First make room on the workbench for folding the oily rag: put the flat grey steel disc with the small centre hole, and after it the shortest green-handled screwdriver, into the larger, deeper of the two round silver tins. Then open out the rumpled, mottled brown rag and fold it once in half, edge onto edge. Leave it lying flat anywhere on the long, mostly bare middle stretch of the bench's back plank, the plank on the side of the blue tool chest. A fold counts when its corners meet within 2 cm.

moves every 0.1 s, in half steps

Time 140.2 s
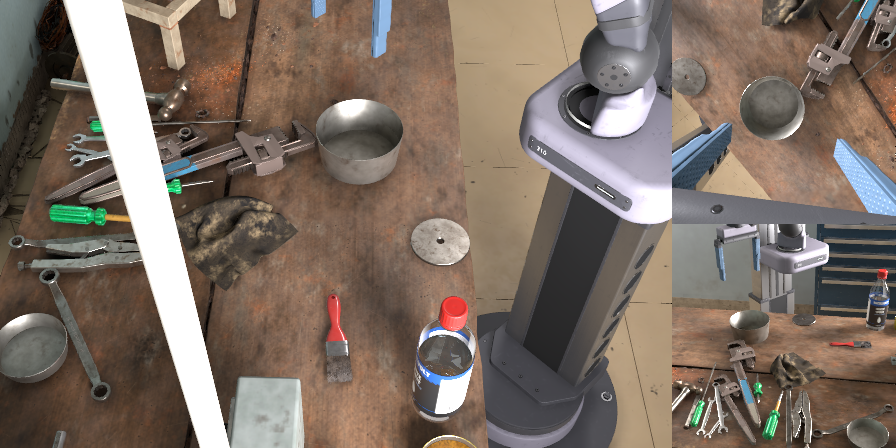C550 R505709525500600501431499572128e576621498

hold
R506508491500502500500
R516522480500506500500
R526538463502510499500
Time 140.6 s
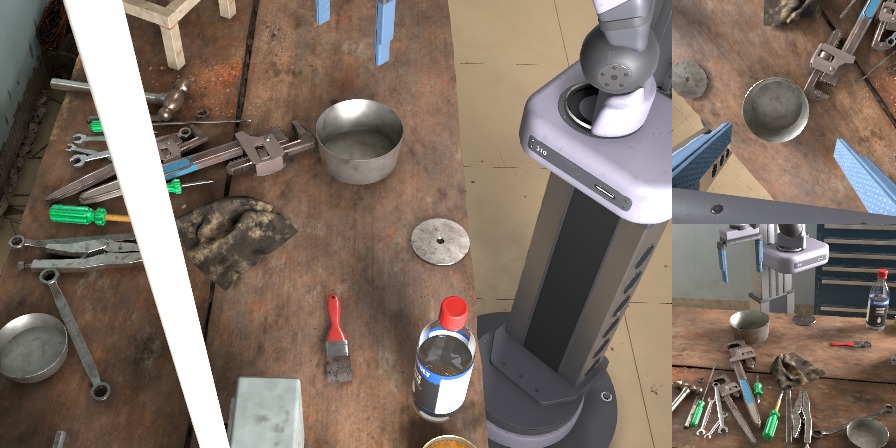C550 R507712522500600501433499574128e577621498

R538554448501514497500
R546566439501516497500
R546568436501518497500
R548568435501518497500
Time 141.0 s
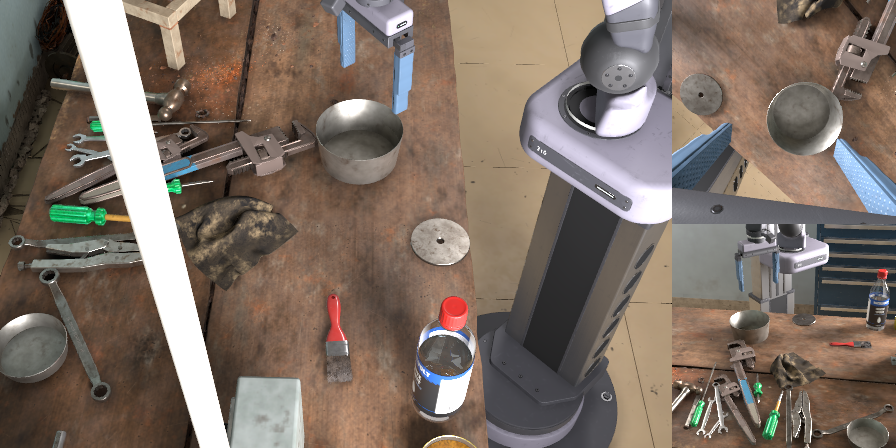C550 R517726509502600502443500582128e581619494

R549568436501518497500
R549568436501518497500
R546568436499518498500
R546568436499518498500
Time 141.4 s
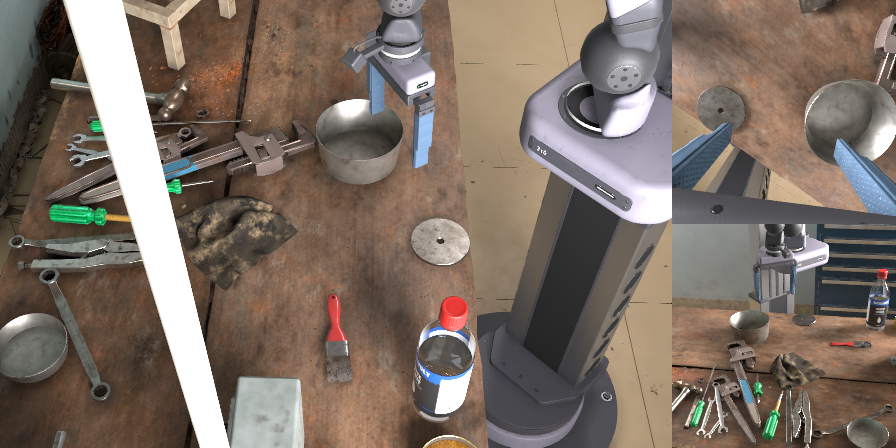C550 R527741495504600502454500589128e582619490

R548568435501518497500
R548568435501518497500
R548568435499518498500
R547568437499518498500
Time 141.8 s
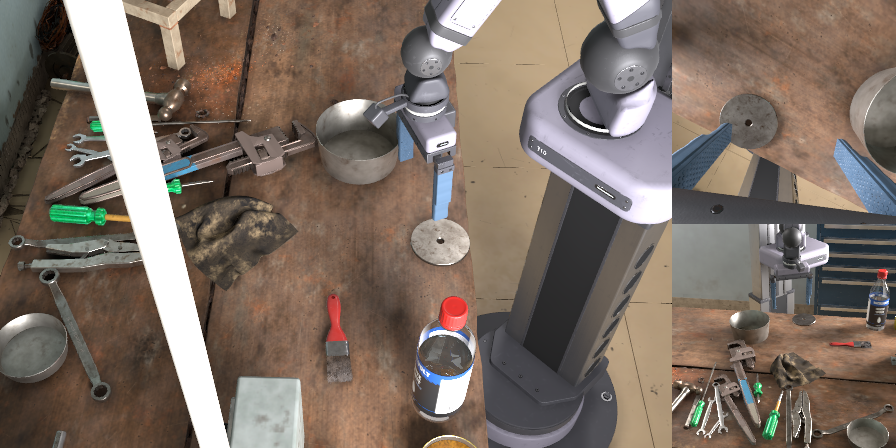C550 R537755481505600502467500594128e577620486

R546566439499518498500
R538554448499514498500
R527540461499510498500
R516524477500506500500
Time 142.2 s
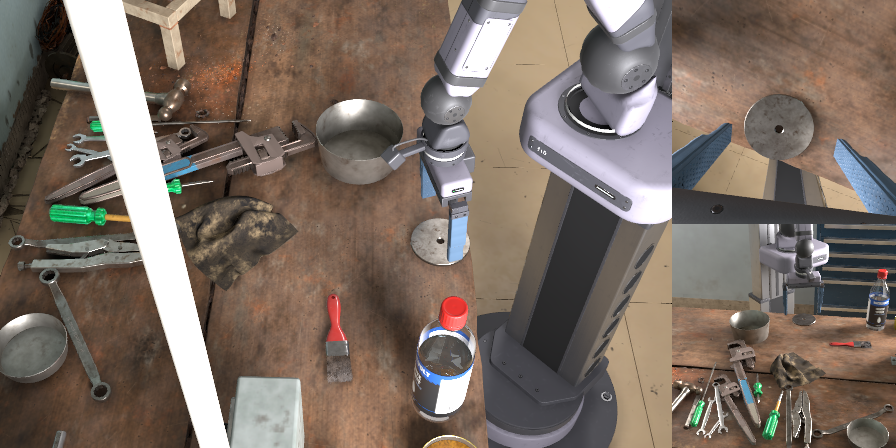C550 R545766470507600502476500597128e569624479

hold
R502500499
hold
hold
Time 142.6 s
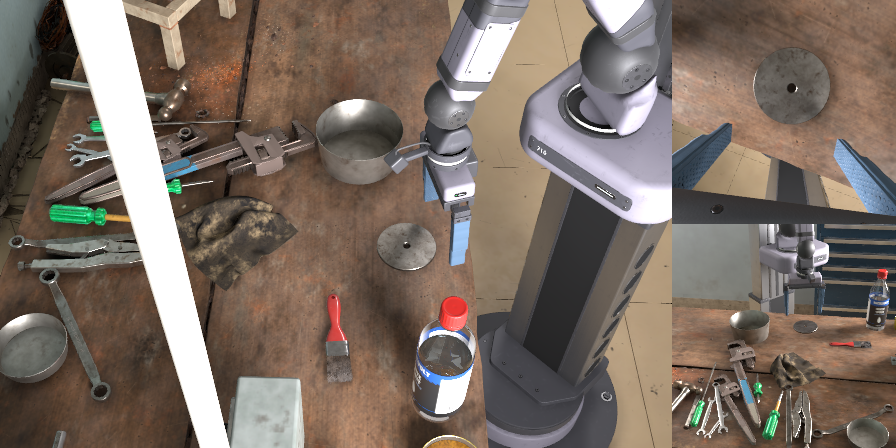C550 R545767470506600502476500597128e568625478

hold
R479500494
R457500490
R440502485
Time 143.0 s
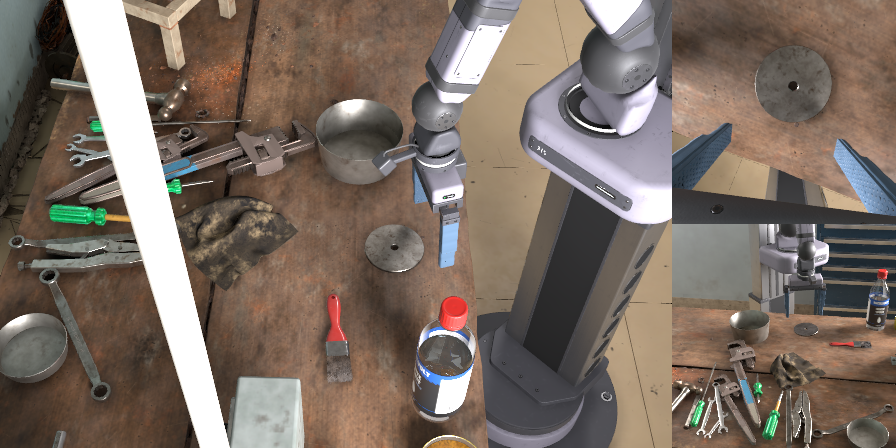C550 R539767469507600502476500597128e566626477

R435506485
R455518489
R478530496
R492534498
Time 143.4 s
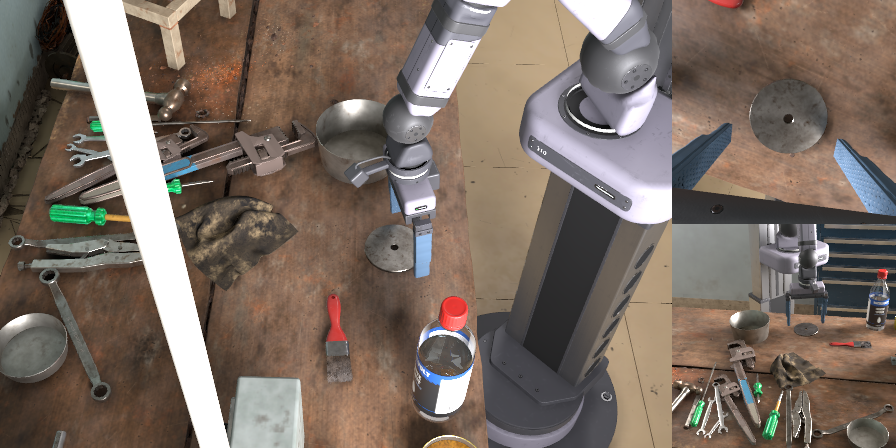C550 R531771467507600502476500597128e559631475

R498530501
R500518500
hold
hold
R500500500
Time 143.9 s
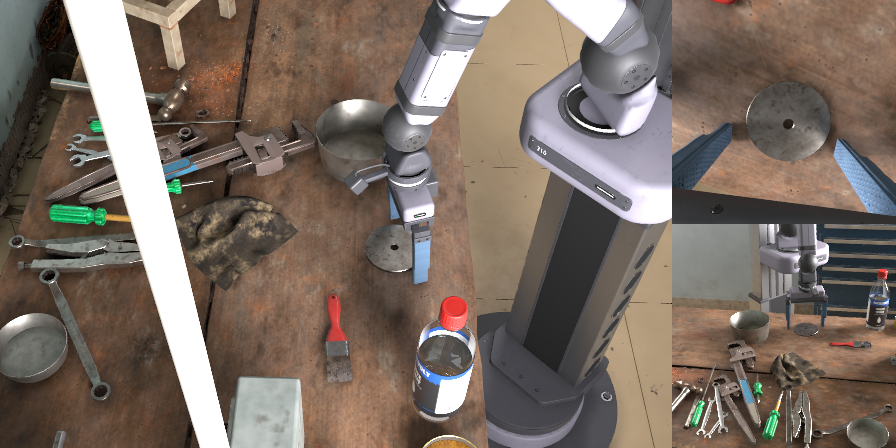C550 R531774467507600502476500597128e556634474

hold
R490500499
R481500496
R475500495
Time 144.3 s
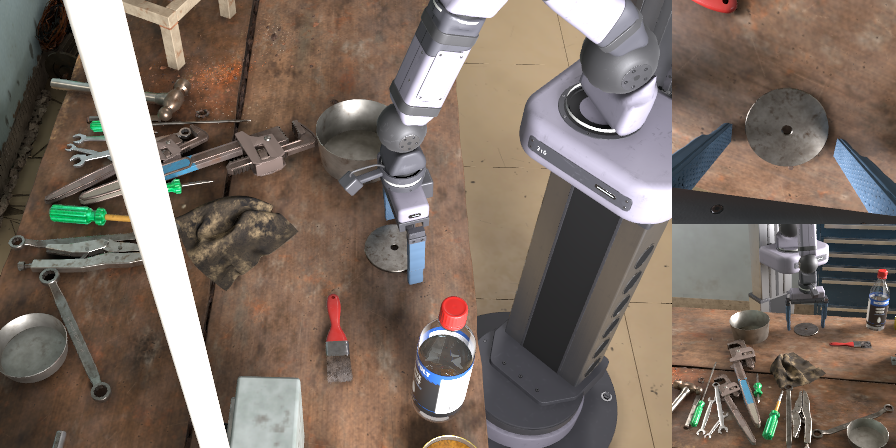C550 R528775466506600502476500597128e555634474

R476500497
R487500499
hold
hold
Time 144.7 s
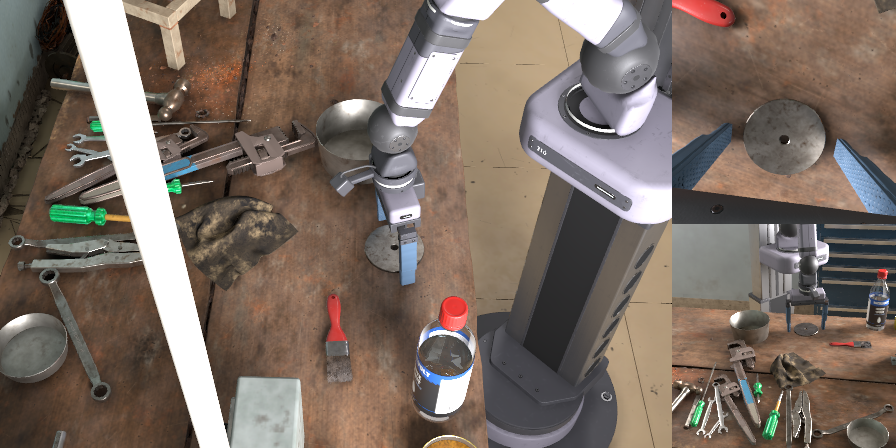C550 R526774466507600502476500597128e554635474

R500500500500500500460
R500500500500500500460
R500500500500500500473
hold
R500490500
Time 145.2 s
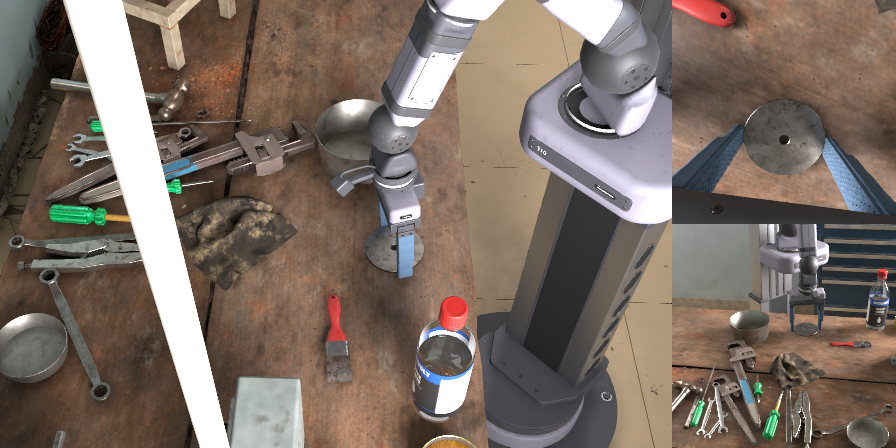C550 R526774466507600502476500597099e554635474

R500470500
R499444503
R498418508
R493410526
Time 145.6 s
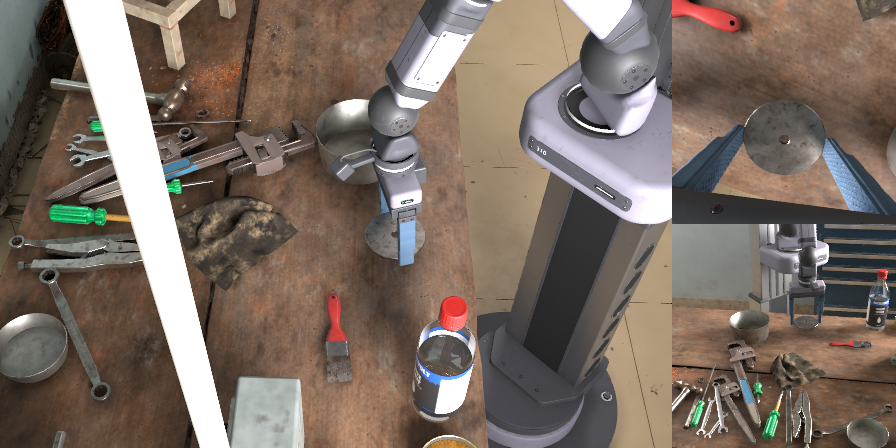C550 R525764467506600502476500597099e562629477

R487418549
R480442571
R474468587
R473488597
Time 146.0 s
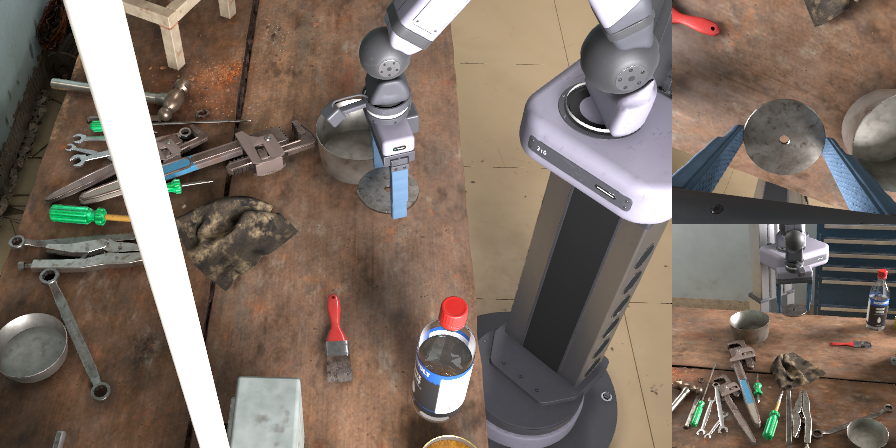C550 R522751481507600501476500597099e569624485

R473496600500500500500
R474500599
R473500600
R472500598
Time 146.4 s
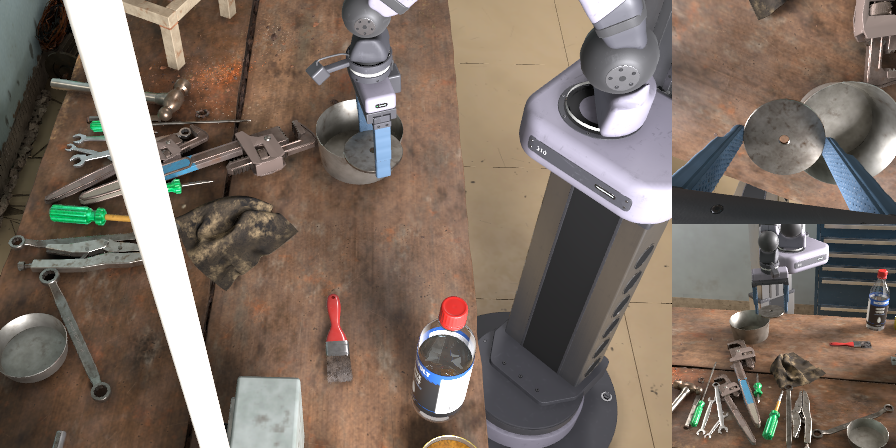C550 R516751502507600501476501597099e565626494

R472500595
R478500582
R485500560
R490500535
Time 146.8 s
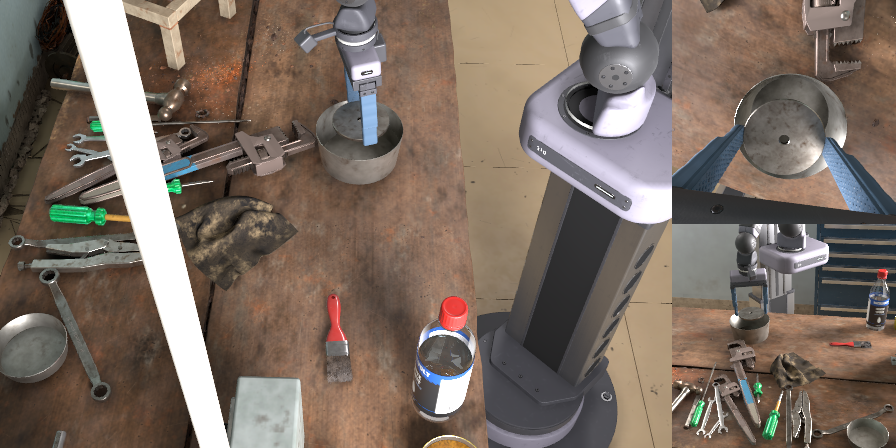C550 R512751520507600501476501597099e561629501

R496498515
hold
hold
hold
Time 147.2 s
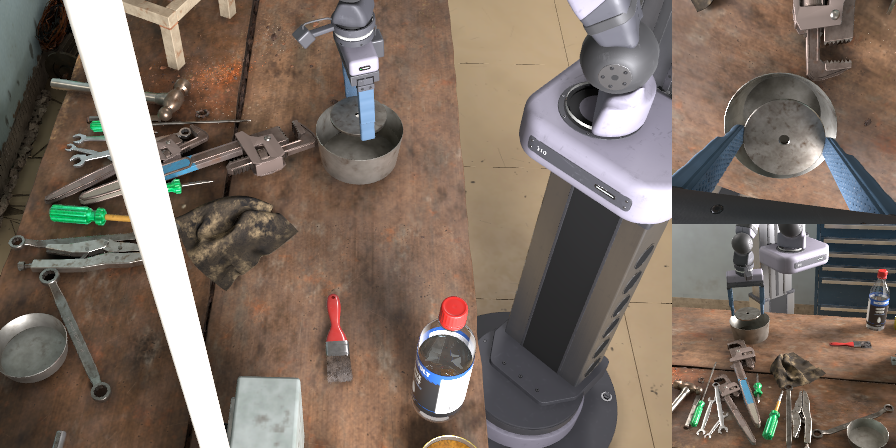C550 R511751522507600502476500597099e561630502

hold
R502518496
R503538493
R503558493
R501568497
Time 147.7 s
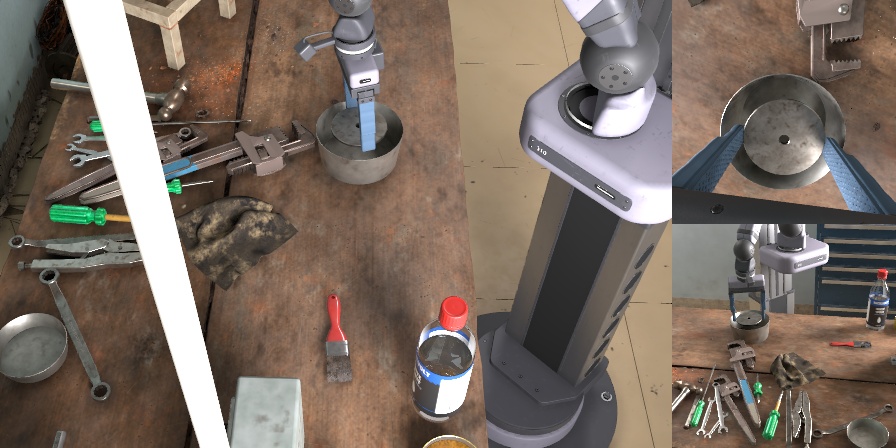C550 R511759521507600502476500597099e557633503

R500570500
R500562500
R500542500
R500526500500500500510
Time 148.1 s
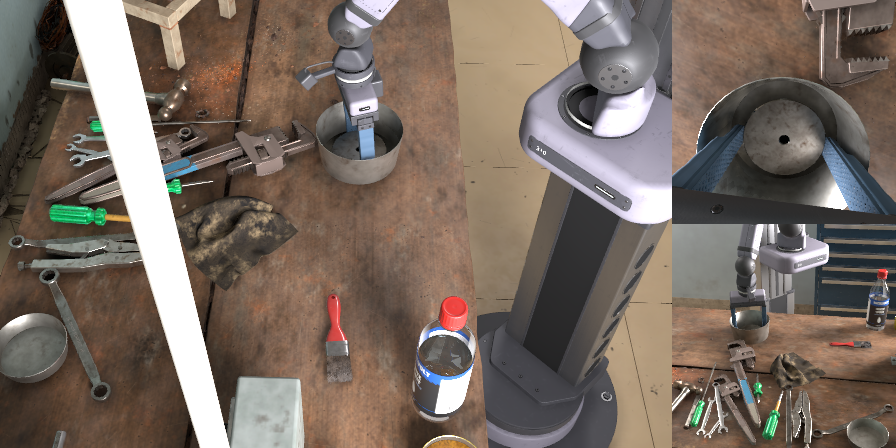C550 R512772520507600501476500597099e550640505

hold
hold
R502500499500500500493
hold
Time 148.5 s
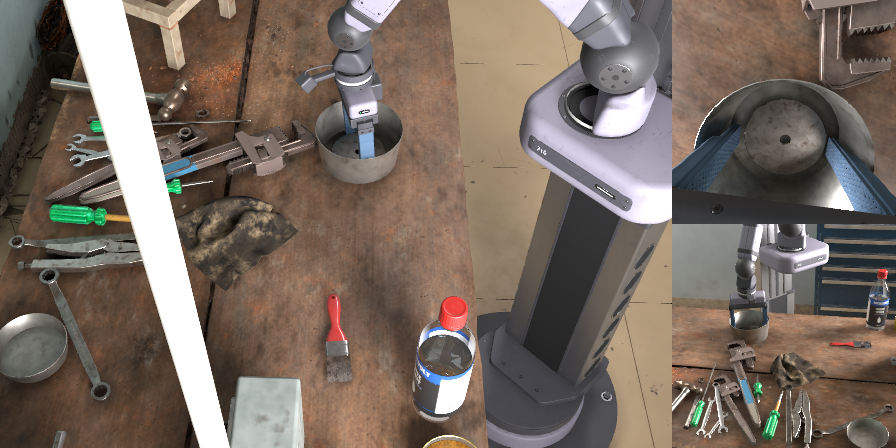C550 R511773521507600502476500597106e549640505

hold
R500502500
R500502500
hold
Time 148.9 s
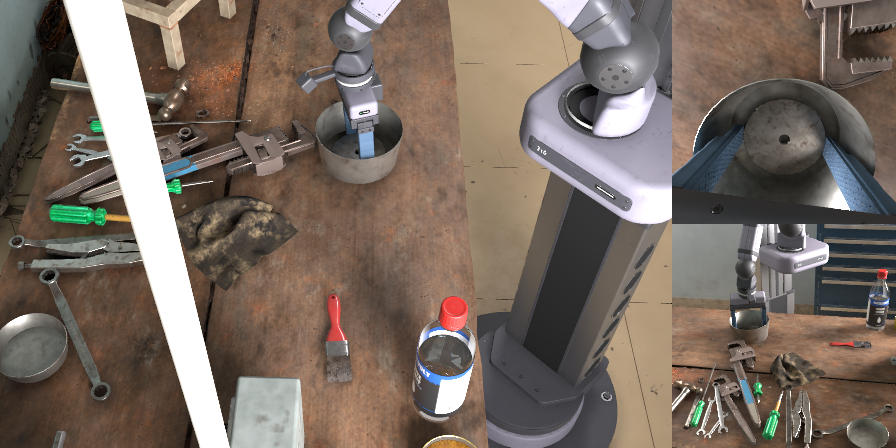C550 R511774521507600502476500597100e549641506

hold
R500480500
R500456500
R502428499
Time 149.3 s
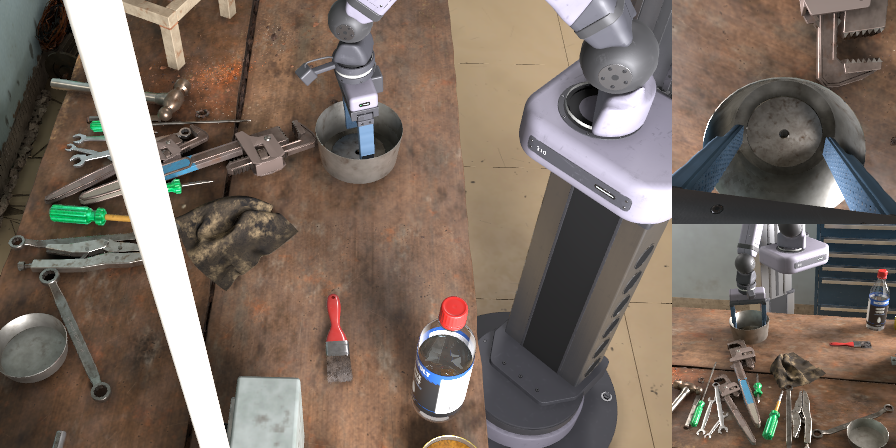C550 R511767521507600502476500597100e552638505

R499410498500500500497
R481406493499500503500
R456418488497500507491
R427452481496502512500
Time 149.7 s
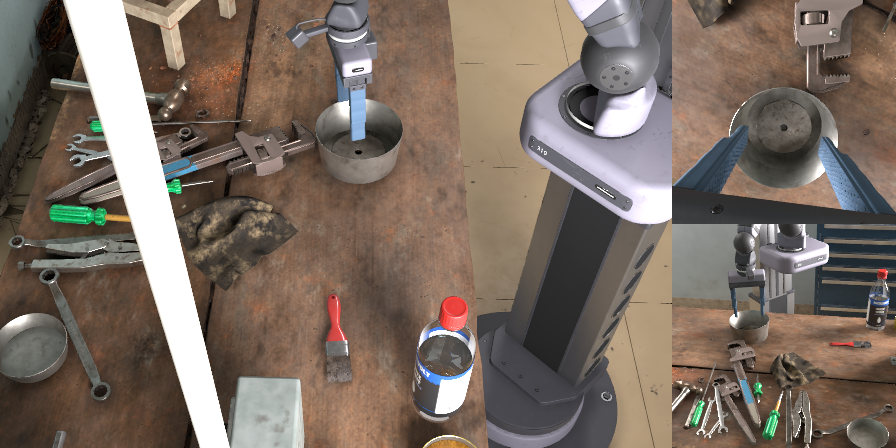C550 R505749519503600501476500597088e560630501

R404484475495502518490
R394500470494502521500
R391500469494502521491
R392500471496500522500
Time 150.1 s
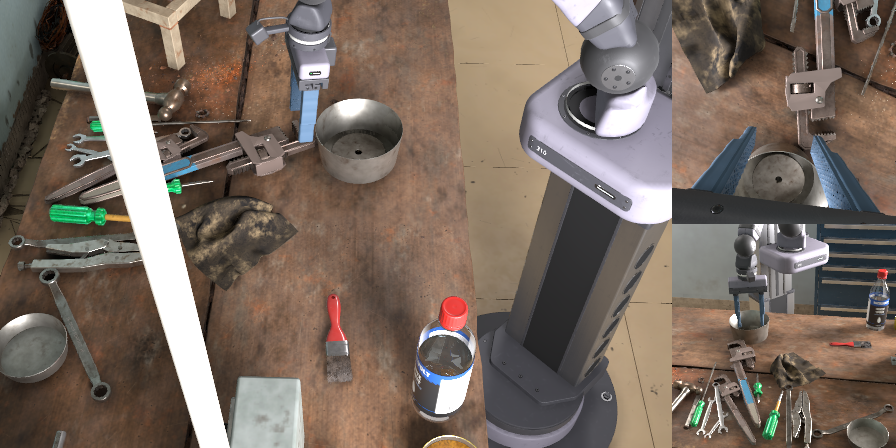C550 R482748513489599497478500598069e554635500

R392500471496500522490
R392498471496502522500
R392498471496502522490
R392502471496502522500
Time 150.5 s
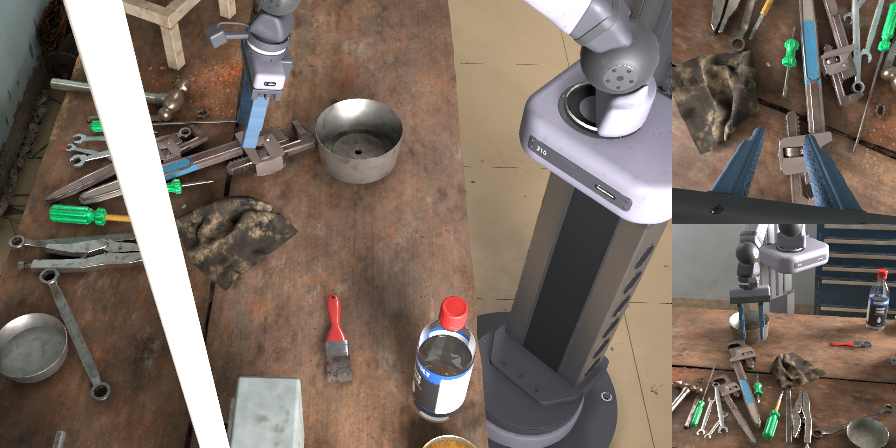C550 R459748507474596494479500598049e546642499

R393508473496502522495
R401526474496500519500
R416542479496500515500
R443548487
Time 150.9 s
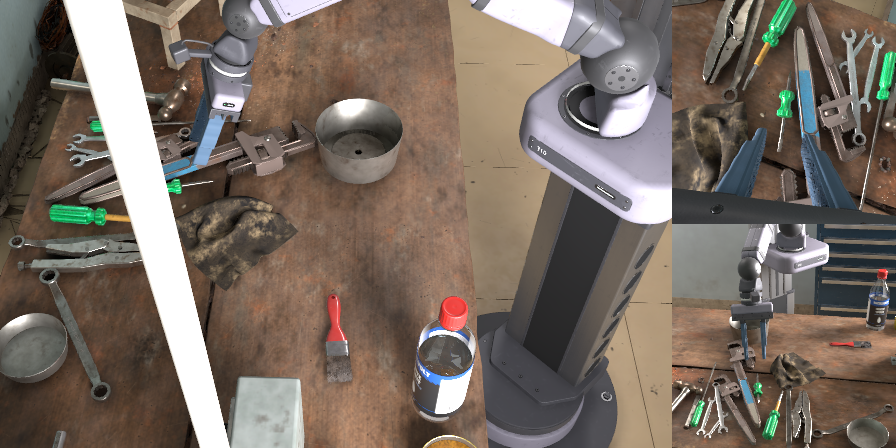C550 R440754502463592492479500598044e537656498

R470542494
R489524498
hold
hold
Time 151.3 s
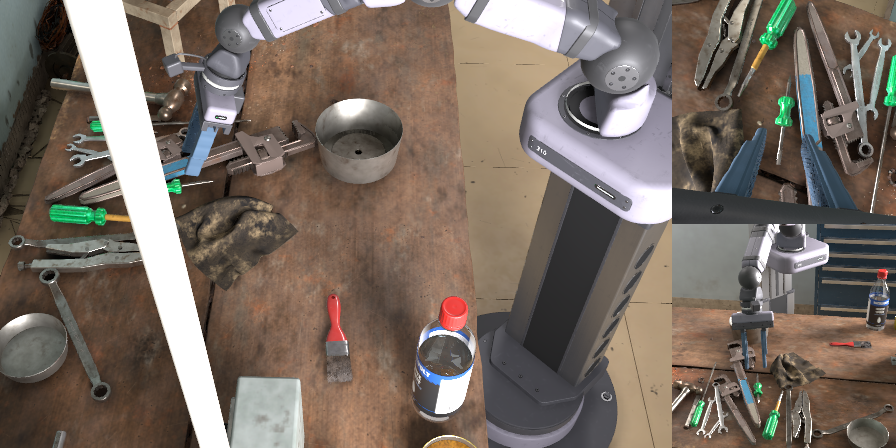C550 R438759501462592492479500598044e534662498

hold
hold
R499520498500502500479
R499540498500502500476
R493554497500502500500
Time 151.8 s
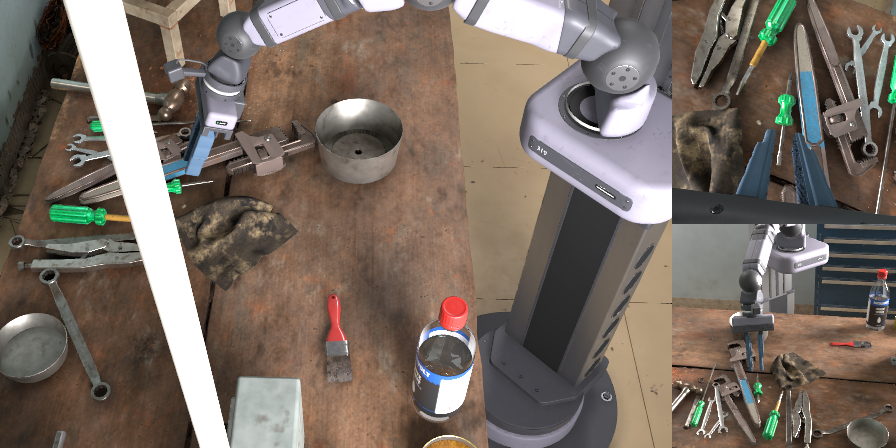C550 R438763501462592492480500598020e533664497

R491554497
R492544498
R494528499
R497514499
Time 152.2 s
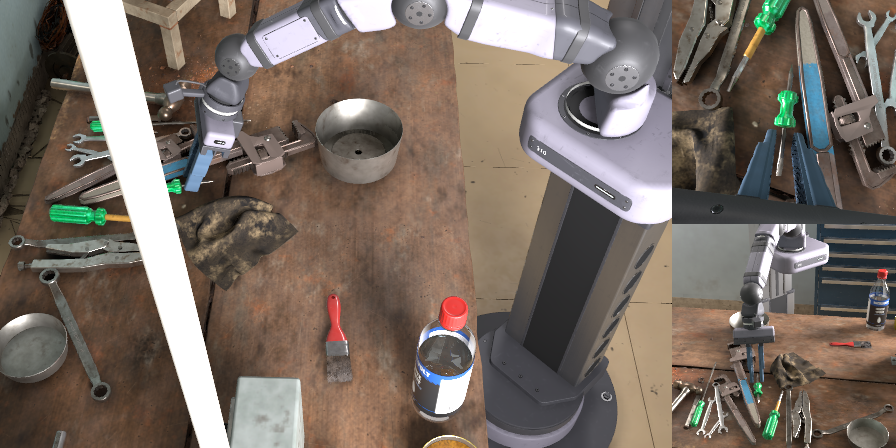C550 R436772501462592492481500598020e530672497

hold
hold
R503500501500500500480
hold
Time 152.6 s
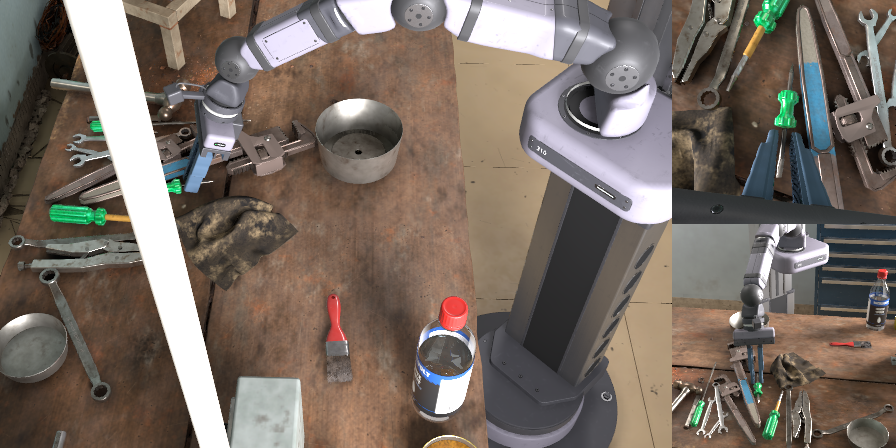C550 R436773500462592492481500598006e530672497

R500500500
hold
hold
hold
R500478500
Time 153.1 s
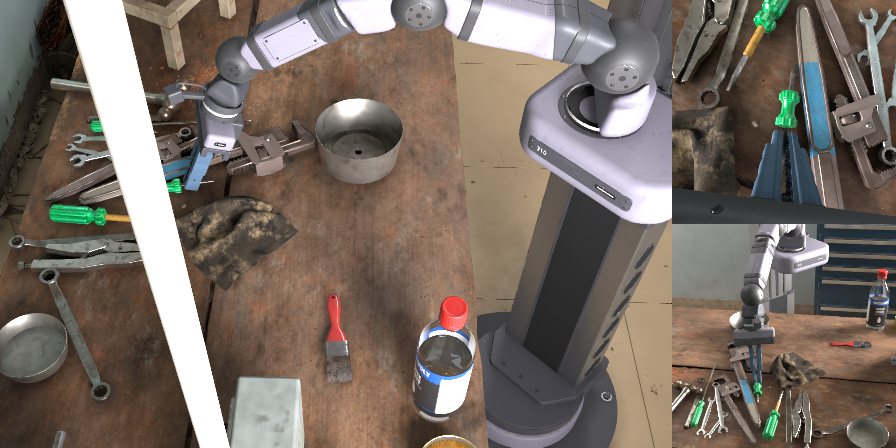C550 R436773500462592492481500598005e530672497

R500452500
R501420502
R509404503
R530402509501500497500
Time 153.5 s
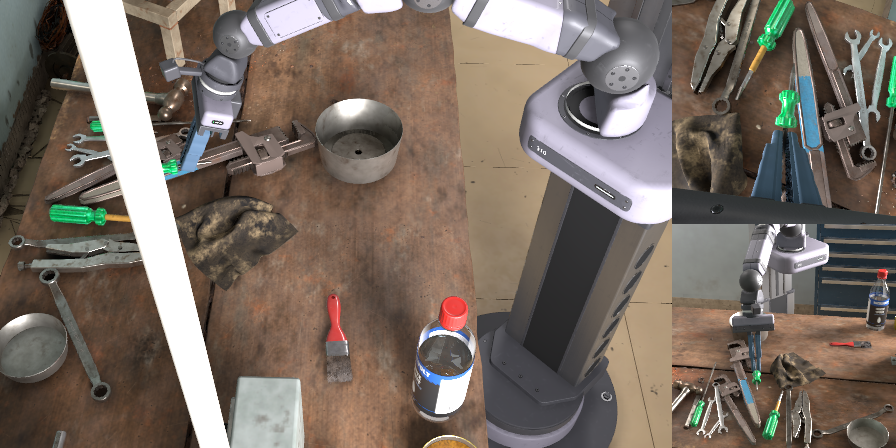C550 R436758501461592492481500598005e534662497

R555414514501500494500
R579440522502500489500
R599468526503500483500
R608490529502498482500
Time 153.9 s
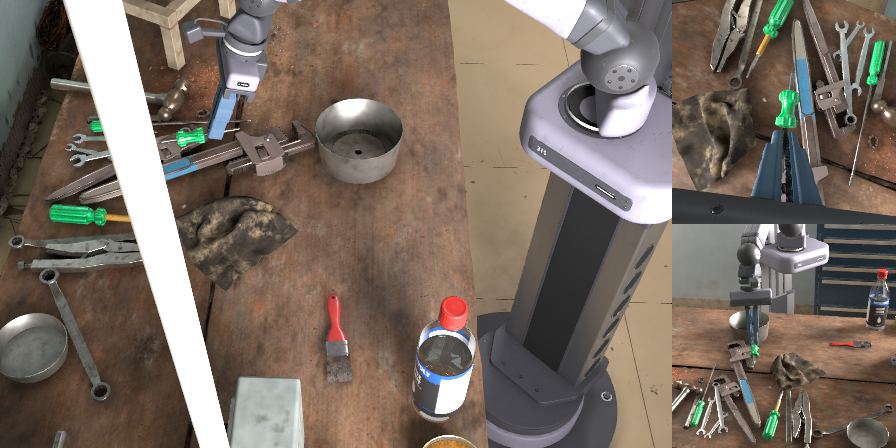C550 R452744505468595494481500598005e544645498

R611498530503498483500
R612502531503500483500
R611502530505500482500
R611502530503500483500
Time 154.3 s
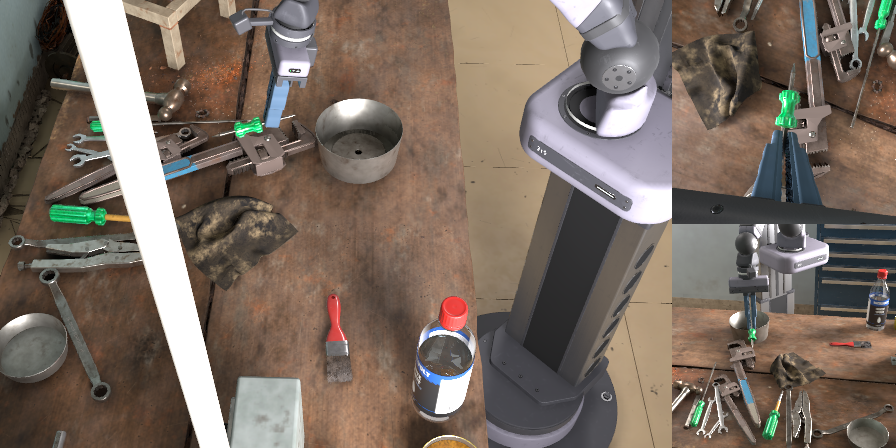C550 R476744511479598496480500598005e554634499

R611502530503500483500
R612502531503500483500
R612502531503498483500
R611500530503498483500
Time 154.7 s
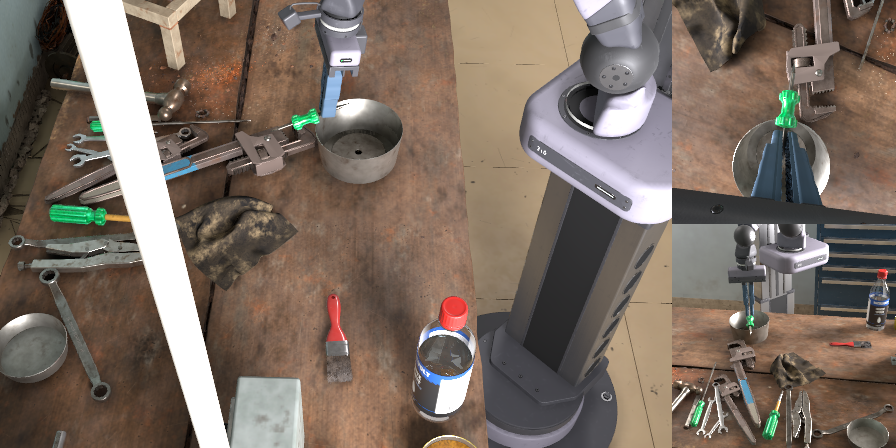C550 R500744517490599498480500598005e565627500

R604500527503500483500
R582500522503500486500
R556500516502500489500
R527500508
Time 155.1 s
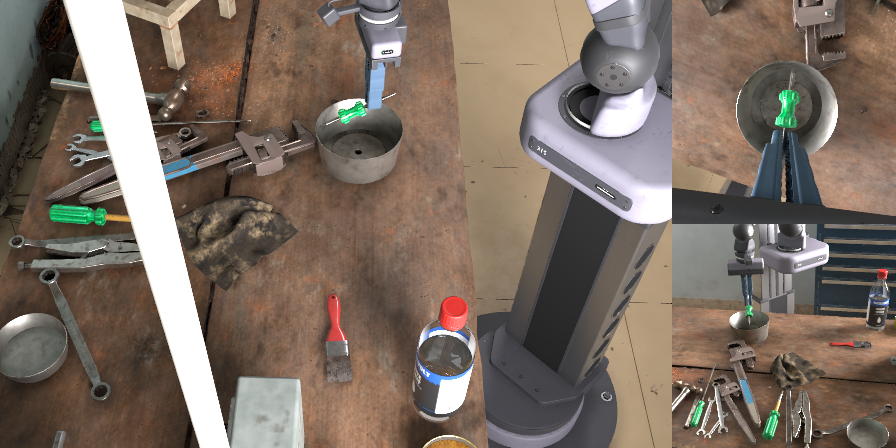C550 R518744522499600500480500598005e572623500

hold
R500500500
hold
R500504500
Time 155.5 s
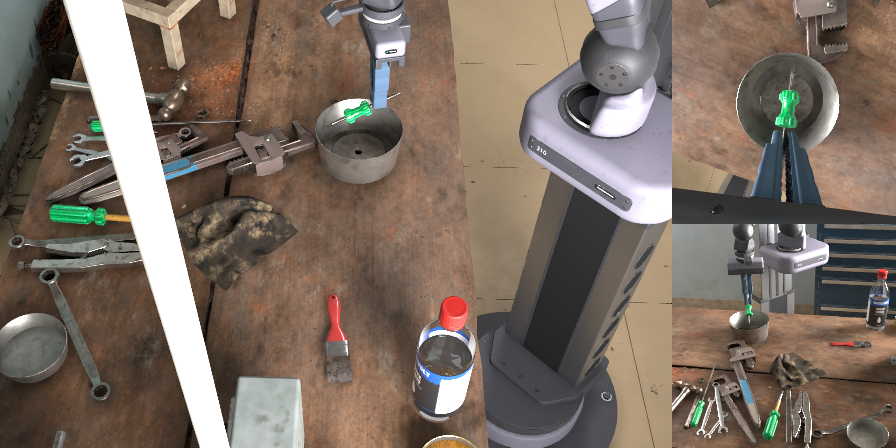C550 R519744522500600500480500598005e573623500

R501518502
R501536502
R501554502
R501566502
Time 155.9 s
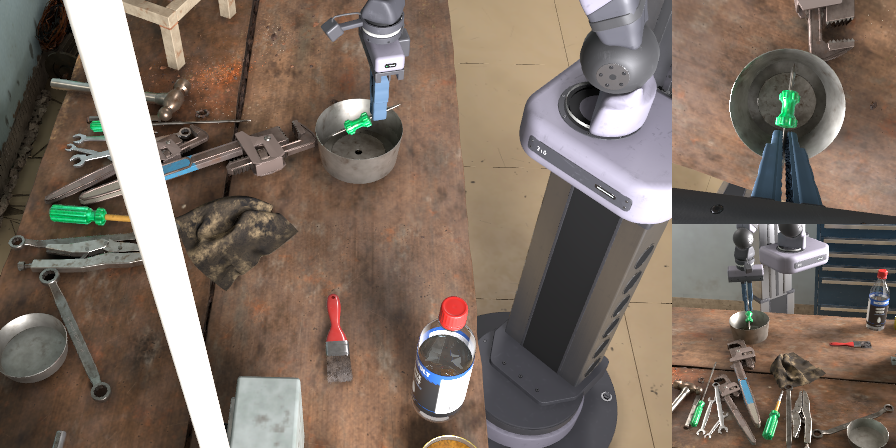C550 R519753522501600500480500598005e568625502

R500562500
R498548501
R500534500
R500524500501500502519
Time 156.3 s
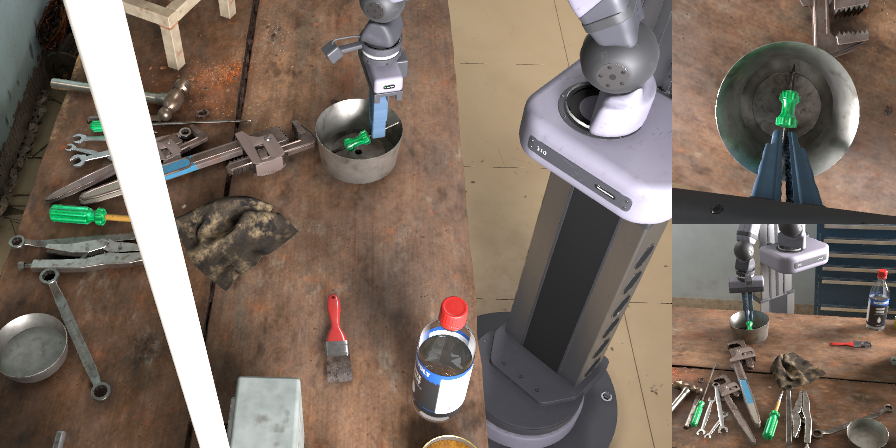C550 R519763522500600500480500598005e562630505

R500512500
hold
R500500500
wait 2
R500478500
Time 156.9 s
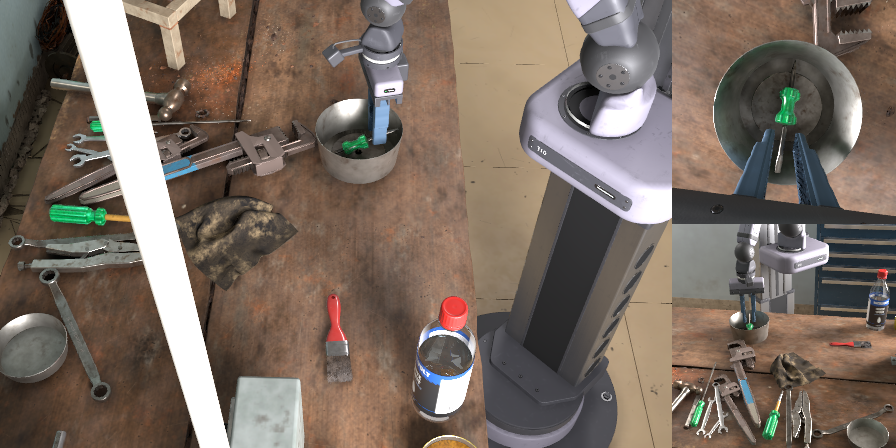C550 R519764522500600500480500598024e561631505

R499454498500500500503
R491432489500504500500
R479426476499510498511
R457450454499522498500
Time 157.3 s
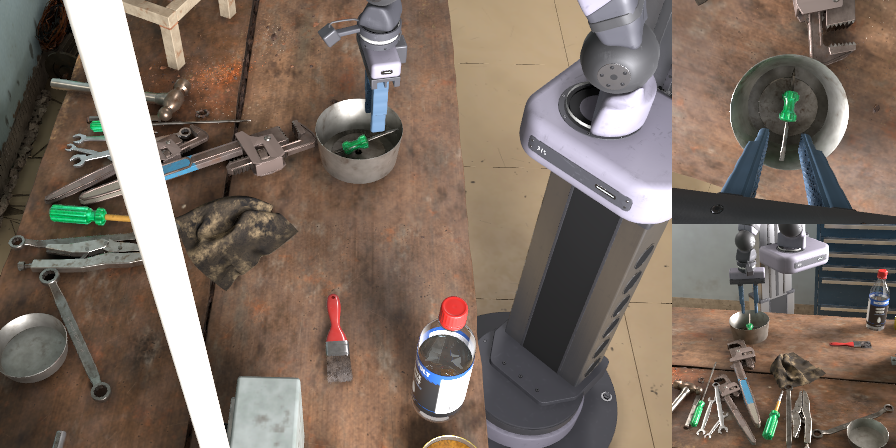C550 R517751520500600500483500599038e567626501

R440482434499532498511
R430502424500536500500
R428506421500538500511
R429504422498538501500
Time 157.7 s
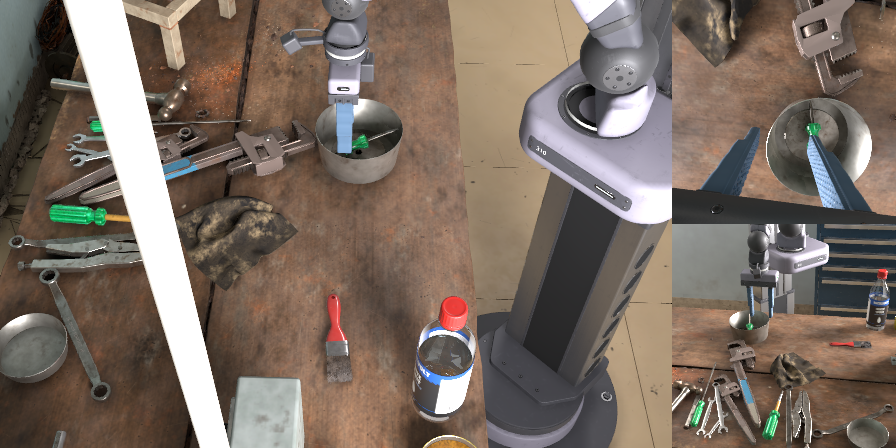C550 R503749505501600501508499600060e560629495

R427504423498538501512
R426504422498538501500
R428506421500538500511
R428504421500538500500
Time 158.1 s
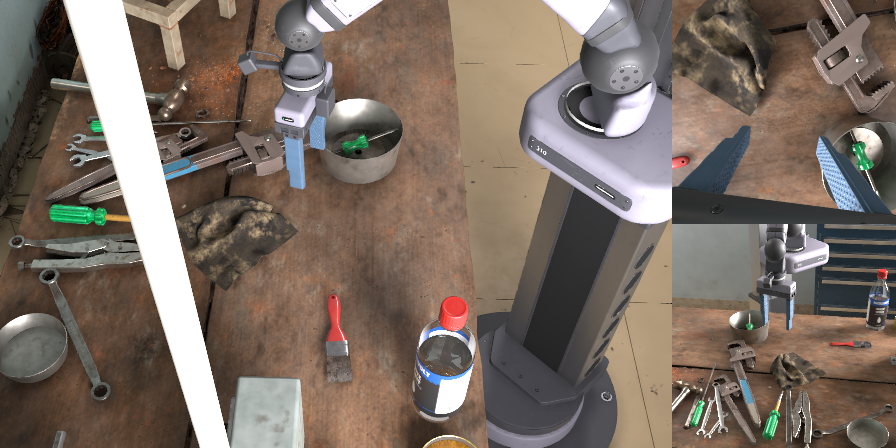C550 R487750488501600501536499593083e550637488

R429506422498538501511
R431508426498538501500
R436516432498536501506
R444534441499530503500
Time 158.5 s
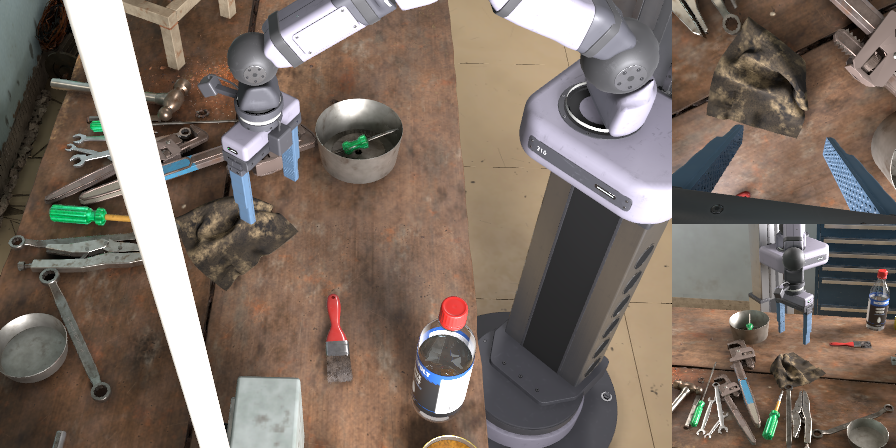C550 R472752472501600500560499580100e541649481

R456550452499522503500
R474554472
R488546489
R497526499498500501500
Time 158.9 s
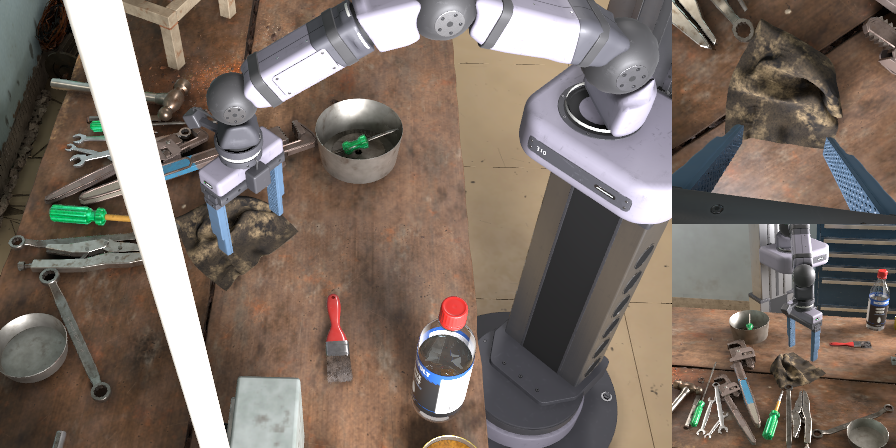C550 R466763466501600500568499573100e535661477

R498508501
hold
hold
R499516498
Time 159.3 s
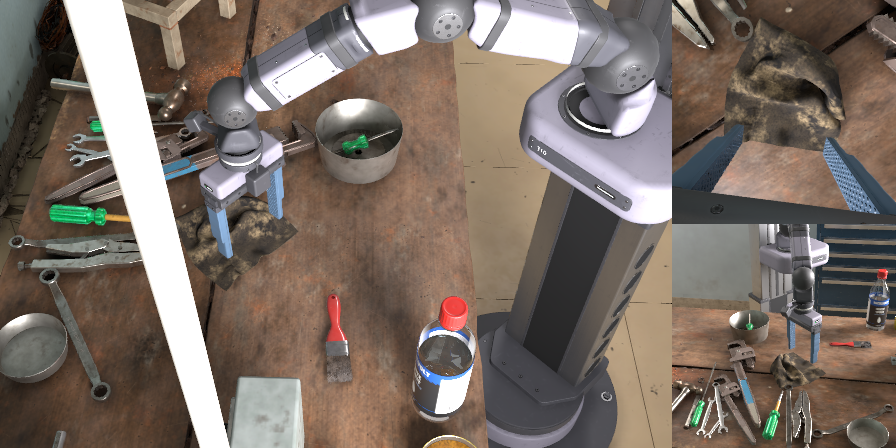C550 R466764466500600500568500573100e535661477

R496532498
R498538497
R498534497
R499530498
